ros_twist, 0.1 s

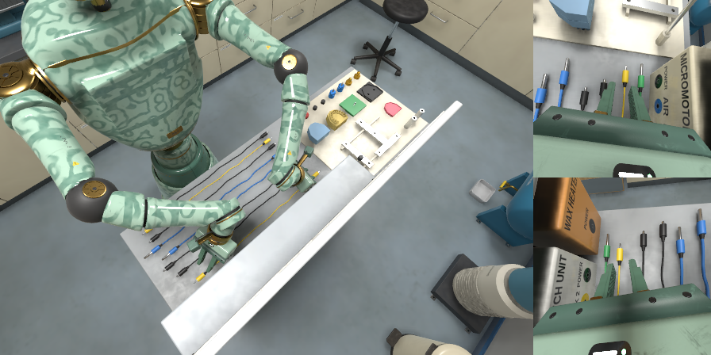R 557 -181 50, 14 -61 -78, -97 -23 0, 25. L 551 260 50, 5 63 -78, 100 -9 -1, 25. Base. Camera 720 -128 855, -29 31 -91, 67 75 4

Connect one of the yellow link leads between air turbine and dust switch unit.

right_twist: {linear: {x: 0.030, y: -0.084, z: -0.067}, angular: {x: -0.38, y: -0.08, z: -0.01}}
right_gripper: {position: 0.025}
left_twist: {linear: {x: 0.024, y: 0.090, z: -0.065}, angular: {x: 0.36, y: -0.08, z: 0.01}}
left_gripper: {position: 0.025}
cmd_vel: {linear: {x: 0.000, y: 0.000}, angular: {z: 0.00}}
